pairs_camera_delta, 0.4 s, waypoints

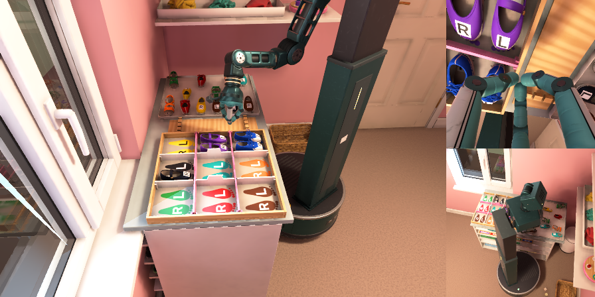R 30 -119 1170, -3 72 69, 14 -68 72, 4, tips 0 -12 151, 8 5 149, -8 5 150. Base. Camera 758, -1 -76 -65

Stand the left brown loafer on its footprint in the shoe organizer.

position x=-57 y=-11 z=+19 rotation rx=+0.2 ry=+17.3 rz=+24.2 grip=+10 thumb thumb_x=+0 thumb_y=-3 thumb_z=+1 index index_x=+5 index_y=+3 index_z=+3 middle middle_x=-5 middle_y=+3 middle_z=+3 | base forward=+0 left=+0 turn_left=+0.0
